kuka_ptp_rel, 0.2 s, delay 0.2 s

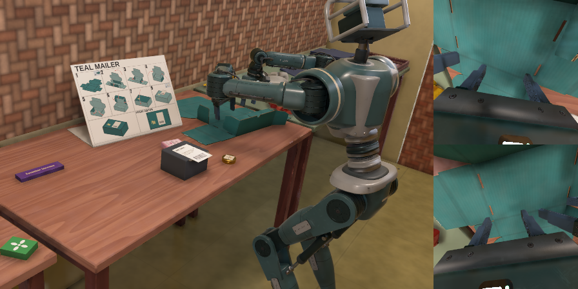R joints 83 22 -82 81 -97 90 -121, 528 -69 84, 5 6 -100, 0 100 6, 64. L joints 86 27 -93 81 -88 67 -127, 547 59 53, 11 -30 -95, 3 95 -30, 81. Torso joints 326. Base. Camera -649 1455 723, 60 -69 -41, -72 -69 10

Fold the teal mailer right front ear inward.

R: PTP_REL {A1 0.02, A2 6.55, A3 1.36, A4 12.03, A5 1.34, A6 1.09, A7 5.46}
R: GRIP(10.4)
L: PTP_REL {A1 0.34, A2 -4.26, A3 -3.00, A4 -0.99, A5 -3.35, A6 2.46, A7 4.03}
L: GRIP(101.8)
